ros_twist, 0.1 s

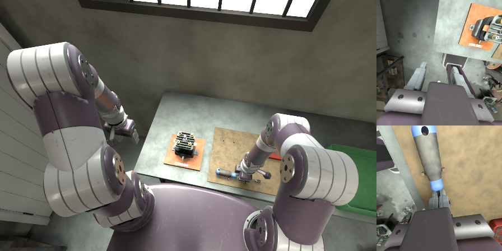R 333 -188 829, 0 0 -100, 100 -2 0, 6. L 301 329 1084, -1 0 -100, 0 -100 0, 60. Base. Camera 11 16 1720, 54 11 -84, 21 -98 0

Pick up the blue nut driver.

right_twist: {linear: {x: -0.003, y: 0.003, z: 0.142}, angular: {x: 0.00, y: 0.00, z: 0.00}}
right_gripper: {position: 0.000}
left_twist: {linear: {x: 0.031, y: -0.165, z: 0.020}, angular: {x: 0.00, y: 0.00, z: 0.00}}
left_gripper: {position: 0.060}
cmd_vel: {linear: {x: 0.000, y: 0.000}, angular: {z: 0.00}}
